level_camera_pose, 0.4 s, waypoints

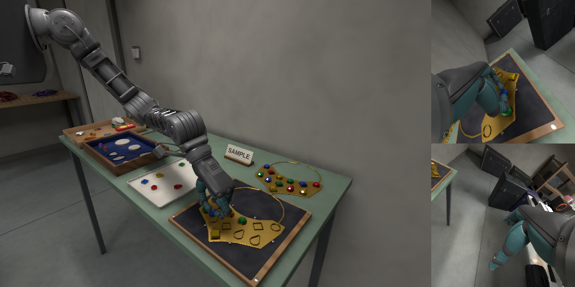R -478 191 393, 0 100 0, 44 0 -90, 96, tips 15 -12 123, 21 106 124, 4 106 125, -13 107 122. L -10 363 420, -1 100 1, -73 -1 68, 5, tips 18 -32 107, 18 -59 108, 6 -45 63, -11 -43 56. Base. Camera 394, -1 39 92, 100 2 0
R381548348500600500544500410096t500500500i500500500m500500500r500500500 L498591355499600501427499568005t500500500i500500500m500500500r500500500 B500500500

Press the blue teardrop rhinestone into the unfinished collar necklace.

L498593355499600501428499569000t500494496i501508496
